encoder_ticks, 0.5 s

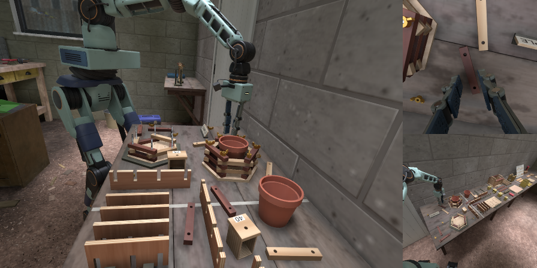R joints -22 74 -30 60 36 55 102, 663 83 66, 0 0 -100, -92 39 0, 30. Torso joints 365. Base. Camera 914 -596 334, -45 81 -38, 85 51 8
1797,2886,1706,2734,2460,2670,3214,30,365,0,0,2048

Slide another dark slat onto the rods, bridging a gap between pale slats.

1800,2899,1710,2728,2464,2659,3214,30,365,0,0,2048
